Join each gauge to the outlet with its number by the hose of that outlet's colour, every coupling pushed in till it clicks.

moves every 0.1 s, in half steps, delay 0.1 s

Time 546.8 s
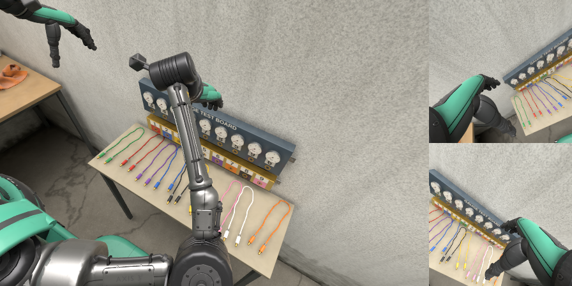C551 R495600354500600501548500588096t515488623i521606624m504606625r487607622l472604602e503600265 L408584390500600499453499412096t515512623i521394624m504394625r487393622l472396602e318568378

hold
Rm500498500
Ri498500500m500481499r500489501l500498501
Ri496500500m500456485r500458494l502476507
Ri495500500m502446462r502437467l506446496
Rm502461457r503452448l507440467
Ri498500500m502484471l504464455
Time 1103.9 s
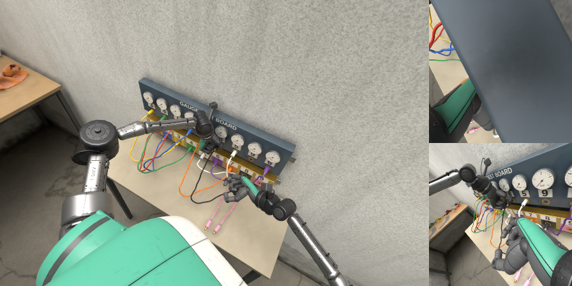C551 R522674339412547499506513599015t517526606i517569608m506543574r490541566l479539560e603659241 L521686394574567491560429462000t513460603i518437606m506455563r490457556l478458551e427624347

hold
L500504498
L502504500
hold
L502500500
L500500502
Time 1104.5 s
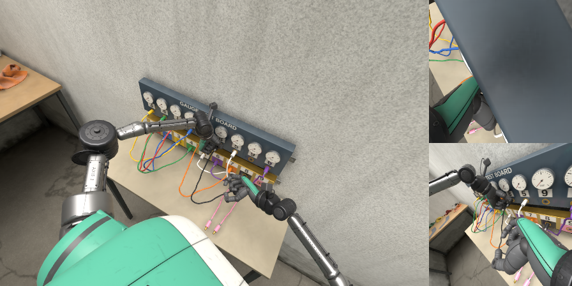C551 R522674339412547499506513599015t517526606i517569608m506543574r490541566l479539560e603659241 L521686393574567491559429461000t514460603i518437606m506455563r490457556l478458551e427624347

L498500502
L496502502t507477483i506530480e500496500
L496504504t508474479i507532477e498494498
L498506502
L500506502
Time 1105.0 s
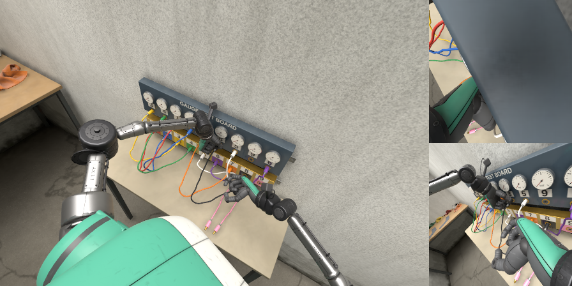C551 R522674339412547499506513599015t517526606i517569608m506543574r490541566l479539560e603659241 L521686394574567491559429461000t514460603i518437606m506455563r490457556l478458551e427624347

L500504504
L500502504
hold
L500502504
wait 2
L498502502498498500500t507477483i506529480
L496502500494494502500t507481487i505527484m500499499r500499499l500500499
L496502498492492503500t506484490i504523488m500499498r500499498l500499499
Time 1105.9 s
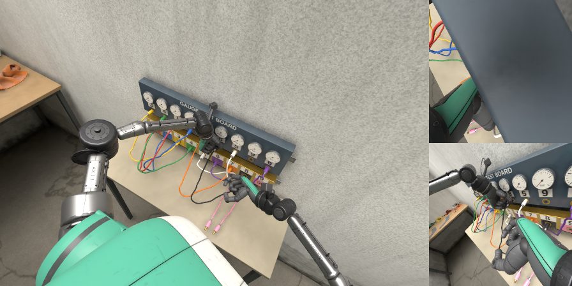C551 R522674339412547499506513599015t517526606i517569608m506543574r490541566l479539560e603659241 L521686394574567491560429463000t513460603i518437606m506455563r490457556l478458551e428624347

L496502498494492502500t505487493i503519491m500499497l500499498
L498500498494494502500t504490495i502514494r500499498
L498500498494494504500t504494497i501509496m500499498l500499499
L500500498t503497499i500506498m501500500
Lt503498500i500504498m500501501r499500500l500501501
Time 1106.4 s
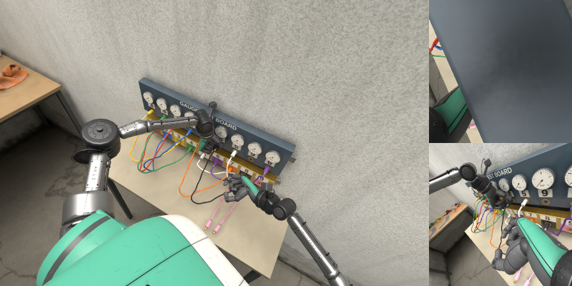C551 R522674339412547499506513599015t517526606i517569608m506543574r490541566l479539560e603659241 L520686394572569492564429470003t514464604i519440608m506453559r490456554l478457548e429623347

Lm500501502r499500501
Lm500501502r500500502l501501502
Lt502499500i500502499m500501503r500501503l501501503
Lm500501504r500502503l501501503
Lt502497499i501503498m500501504r500502503l501501503
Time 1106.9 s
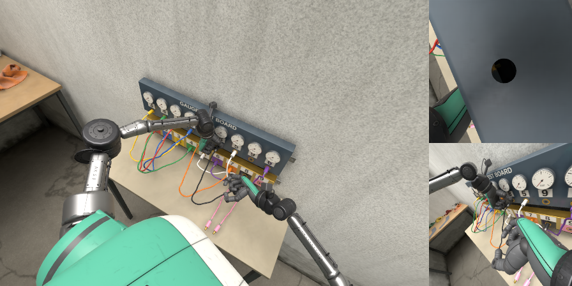C551 R522674339412547499506513599015t517526606i517569608m506543574r490541566l479539560e603659241 L520686393572569492564429471004t515466606i518439608m507455563r490457557l478458552e429623347

Lt501495498i501505498m500500502r500500501l501501501
L502498502t501494498m500500499r500499499l500500499
L504498504m500499498r500499498
L504496504
L502496504t502494497i501506497
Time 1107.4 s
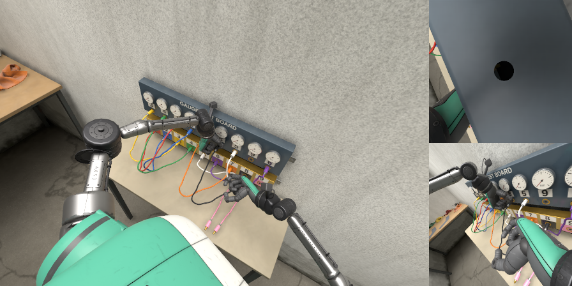C551 R522674339412547499506513599015t517526606i517569608m506543574r490541566l479539560e603659241 L520686394572569492565429471003t515465605i518439608m507455564r490457557l478459552e430623347

L500498506t502493497i501507497m500500499l500499499
L498500506t501492496i501508496r500499499
L500502506t502491496i502509495
L502504504t503490495i502510494l501500500
L504504504t503490495
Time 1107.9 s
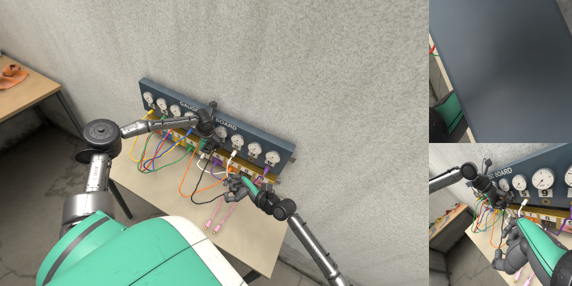C551 R522674339412547499506513599015t517526606i517569608m506543574r490541566l479539560e603659241 L520686394572569492564429471002t514464605i519439608m507455563r490457556l478458551e430624348

L506500503i501510495
L506498503t502491496
L504496506
L502496506
hold
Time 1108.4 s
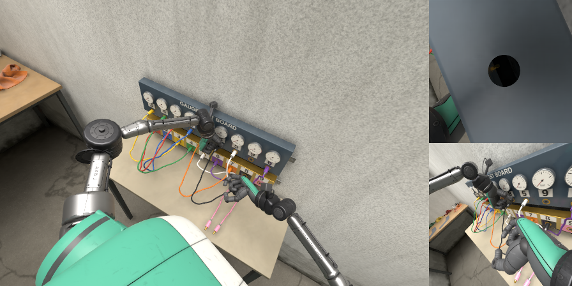C551 R522674339412547499506513599015t517526606i517569608m506543574r490541566l479539560e603659241 L520686394572569492565429471002t513464604i518439608m507455563r490457556l478458551e430624348

L502500506
hold
hold
L502500504504500498500t502493497i501508496
L500502502508498495500t501498499i501503499
L498502498511498493500t500501500i500499500
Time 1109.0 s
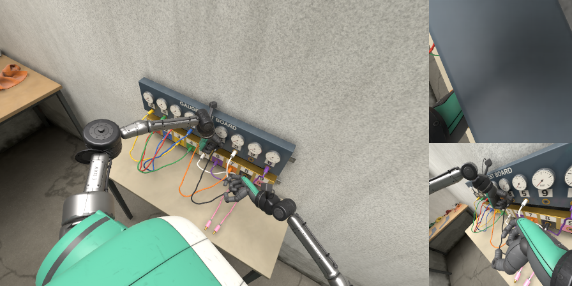C551 R522674339412547499506513599015t517526606i517569608m506543574r490541566l479539560e603659241 L520686394573568494564429469002t513464604i518439608m507455563r490457556l478458551e429624347

L498502496511498493500t500501500
L498502496t500502500i500498500
L498502494t500502500i500498500
L495500492t500506500i499495499m500501502r500501501l500501501
L495498490t502508502i499495500m500501505r500500503l500500503
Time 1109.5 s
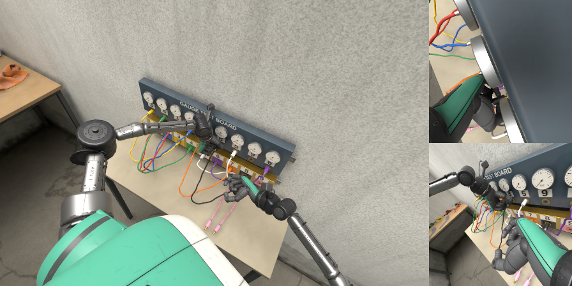C551 R522674339412547499506513599015t517526606i517569608m506543574r490541566l479539560e603659241 L520687393575566498562429466008t513468605i518435608m507455563r490457556l478458551e425624347

L493498485t503506502m500502507r500501504l500501504
L488498479i500499500m500501507r500504505l501503504
L486498477m500500506r500502505l501502505
L488498477t501500500r500501505e481492494
L493500485l500500502
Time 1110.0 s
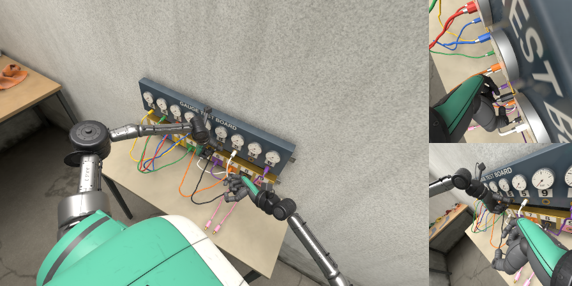C551 R522674339412547499506513599015t517526606i517569608m506543574r490541566l479539560e603659241 L517687388575566498562429466015t516474607i517432608m507457573r490460564l479461558e421623345

Lr500500502l500500501
Ll500500501
hold
Lt500497500i500503500
Lt501495500i501505500
hold
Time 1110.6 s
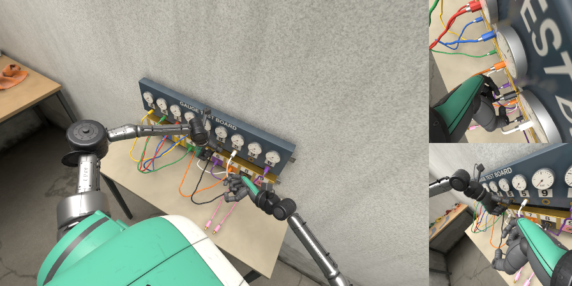C551 R522674339412547499506513599015t517526606i517569608m506543574r490541566l479539560e603659241 L517687388575566498562429466013t517473607i517434608m507457574r490460566l478461559e420623345

Li500505500
Lt500498500i500505500
Lt500498500i501505500
Lt500497500i501505500
Lt500497500i500501500
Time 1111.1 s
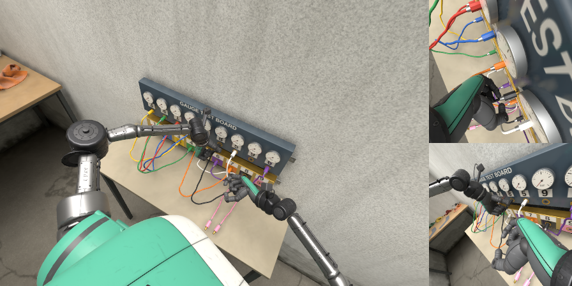C551 R522674339412547499506513599015t517526606i517569608m506543574r490541566l479539560e603659241 L517687388575566498562429467003t518467607i519442608m507457574r490460566l478461559e420623345

Lt500497500i500499500
Lt500497500
Lt500497500i500499500
Lt500497500
Lt500497500
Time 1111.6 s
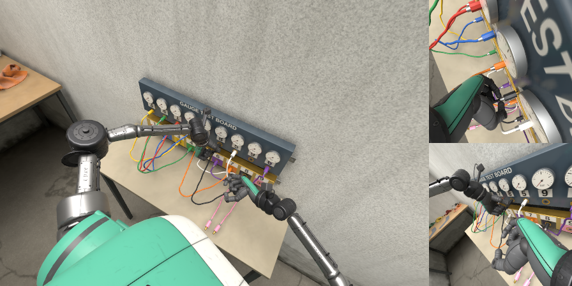C551 R522674339412547499506513599015t517526606i517569608m506543574r490541566l479539560e603659241 L517687388575566498562429467000t518463607i519441608m507457574r490460566l478461559e420623345

hold
Lt501496497i501507497
Lt502486489i503516490m500500497r500500497l501500498
Lt503482486i504519487
Li504518488m500500497r500500497l501500497
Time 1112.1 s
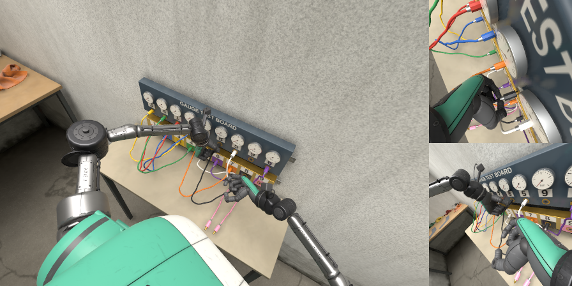C551 R522674339412547499506513599015t517526606i517569608m506543574r490541566l479539560e603659241 L517687388575566498562429467000t518460605i519443606m507457571r490460564l479461558e420623345

Lt502484490i503516490m500500497r500500497
Lt502487492i503514492m500500497r500500497l501500498
Lm500500497r500500497l500500498
Lm500500497r500500497l500500498
hold
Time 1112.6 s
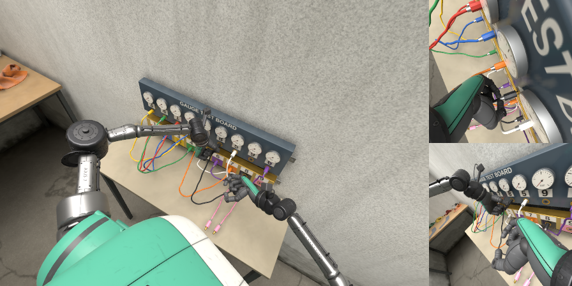C551 R522674339412547499506513599015t517526606i517569608m506543574r490541566l479539560e603659241 L517687388575566498562429467000t518460605i519443607m507456567r490460560l479461555e420623345

L504498504m500500497r500499498l500499498
L507496507
L509496511t502485491i503516491m500499498r499499498l500499498
L509496513t503481488i504519488r499499499
L511496515t504479485i505521485l500499499
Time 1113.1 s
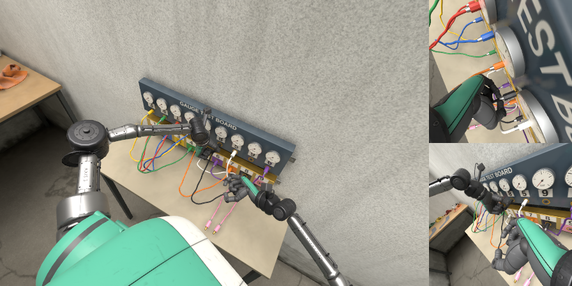C551 R522674339412547499506513599015t517526606i517569608m506543574r490541566l479539560e603659241 L517686388575566498562429467000t518460605i519443607m507456563r490459557l478459552e422623345

L513494517t504476481i505524482r500498499
L514494521t505474479i507526480
L516494523t505472476i507528477
L516494527
L516494525t506473477
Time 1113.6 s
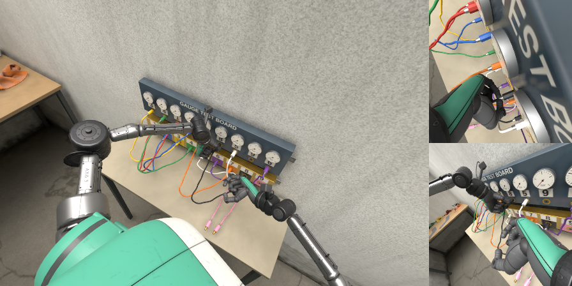C551 R522674338412547499506513599015t517526606i517569608m506543574r490541566l479539560e603659241 L519686389575566498562429467000t517458604i519442606m507455563r490457556l478459551e424623346

L514494525
hold
hold
hold
hold
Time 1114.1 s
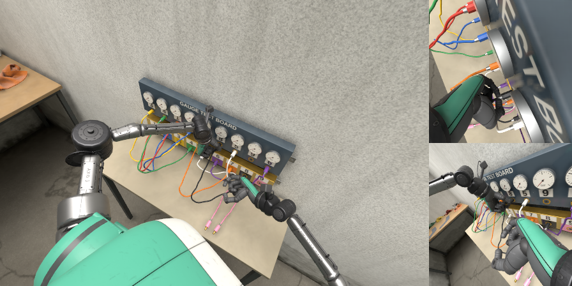C551 R522673338412547499506513599015t517526606i517569608m506543574r490541566l479539560e603659241 L519686390575566499562429468000t516457603i518441606m507455563r490457556l478459551e424623346

hold
hold
hold
R511508493500492496500 L507496517t507478481i507528480
R518516478501484492500 L505498512t504490494i503516492m500501504r500502503l500501501
R527526464501476488500 L503500508t502509502i500498500m500502508r500501505l501502506
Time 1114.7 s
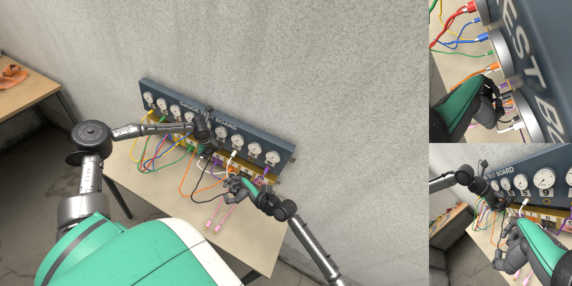C551 R523675336414550495501512599015t517526606i517569608m506543574r490541566l479539560e604659239 L519686390575566499562429467000t516458604i518441606m507456564r490458557l478459551e424623346

R532532453503468484500 L500500504t501516504i498491502m499500507r500502506l501502507
R536542445506458479500 Lt501518504i498489501m499500506
R531550439510450477500 L500500498t500511503i499492501m500499504r500500502l500500503
R523562444514444475500 Lt500503499i500498500r500500502
R516568456516442475500 L496498494t500499498i500501500m500500501r500500502
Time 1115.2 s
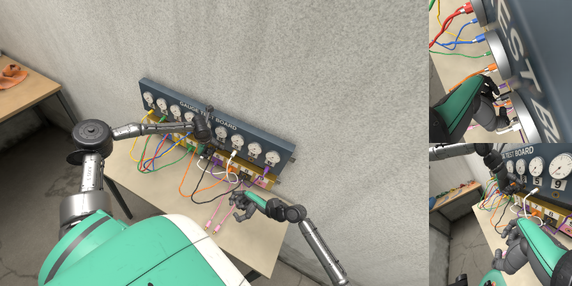C551 R532687321431566469467509594015t517526606i517569608m506543574r490541566l479539560e604660235 L519686390575566498562429466017t517476608i517431608m506456574r490459564l478461559e423623346

R504576478520442476500 L485494485502504500500r500500502
R494584495522442480500e474520550 L472490474502510502500t500499500r500500502
R485590509523444484500e465522561 L459484459504520504500
R480590520523450486500 L451482446504530506500
R478588528521458488500 L449484438509542507500
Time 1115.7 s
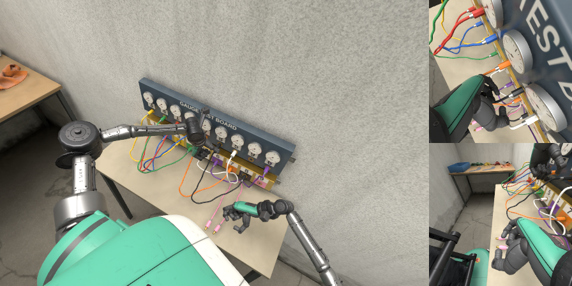C551 R531710320463582457427503568015t517526606i517568608m506543574r490541566l479539560e597666247 L511683382573568491558431457015t517474607i517432608m506457574r490460566l478461559e413623342

R480582530517466493500 L453486436511552509500
R486572527514474495500 L463492439513562511500e454500472
R492564525510484497500 L471496444515566511500e462500477
R499550518506490498500 L480500449517568507500e468504479
R501538512 L484502453516568505500
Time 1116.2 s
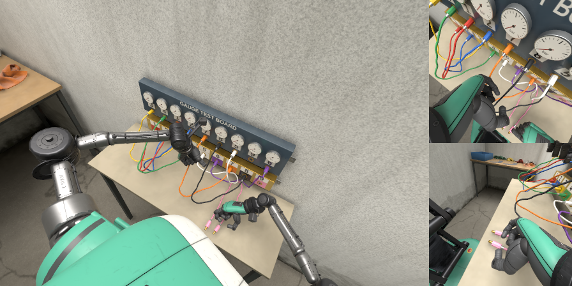C551 R529728326475588458414500551015t517526606i517568608m506543574r490541566l479539560e586672258 L501682366555575465530442424015t517474607i517432608m506457574r490460566l478461559e401624335

R501520508 L489504459518568503500
R500508504502500500500 L493506460518570501500
L495506462518570499500
L497506464518570497500
L499510464517568493500
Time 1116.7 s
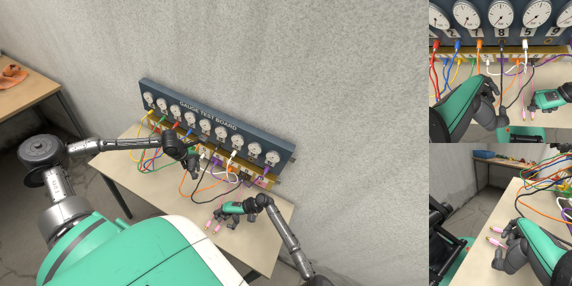C551 R529731327476588459414500550015t517526606i517568608m506543574r490541566l479539560e585672259 L498683355530582451478456413015t517474607i517432608m506457574r490460566l478461559e396626332

L499510464515568491500
L499510464515570489500
L499508466513570487500
L499508466511570485500e496500498
L499508466511570485500
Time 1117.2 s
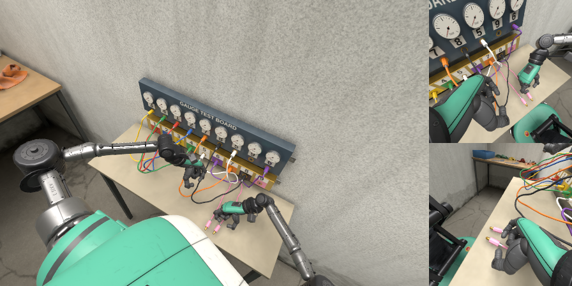C551 R529731327476588459414500551015t517526606i517568608m506543574r490541566l479539560e585672259 L497686346508586450426471439015t517474607i517432608m506457574r490460566l478461559e394628330

L499508464509570483500
L499510464505568482500
L501510466503568482500
L501510468501566482500
L502508470499560484500
